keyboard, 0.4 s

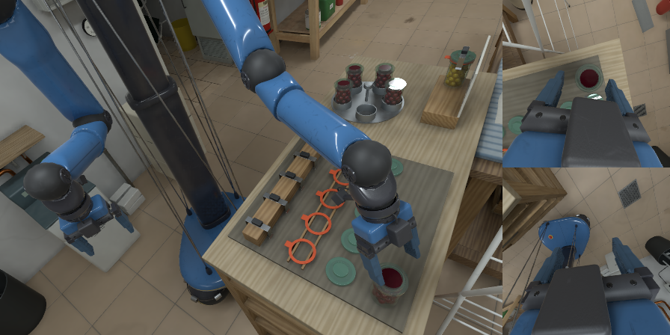R -470 584 364, 0 100 0, -86 0 -52, 94. L 167 575 241, 22 90 -37, -86 1 -50, 80. Base. Camera 719, -14 73 67, 98 19 0

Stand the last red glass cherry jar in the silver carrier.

L> a4 f8 s12 e1
